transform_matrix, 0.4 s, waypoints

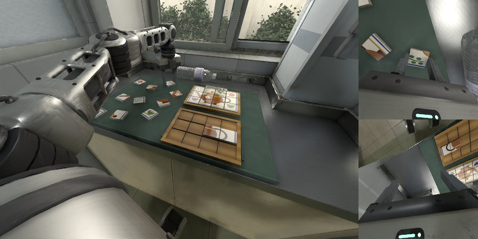R 399 -99 261, 0 0 -100, 0 100 0, 110. L 580 431 26, 0 0 -100, 91 -41 0, 47. Base. Head 34 42. Camera 109 47 299, 61 42 -67, 56 -83 0
right matrix: -1.000 0.000 -0.001 0.399 0.000 1.000 0.001 -0.099 0.001 0.001 -1.000 0.261; gripper: 0.110
left matrix: 0.414 0.910 0.001 0.580 0.910 -0.414 0.003 0.431 0.003 0.000 -1.000 0.026; gripper: 0.047
base: 0.000 0.000 0.000
head: 0.600 0.734

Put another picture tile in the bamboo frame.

right matrix: -1.000 0.000 -0.001 0.399 0.000 1.000 0.001 -0.098 0.001 0.001 -1.000 0.260
left matrix: 0.414 0.910 0.000 0.579 0.910 -0.414 0.003 0.430 0.003 -0.001 -1.000 0.034; gripper: 0.040
head: 0.598 0.733
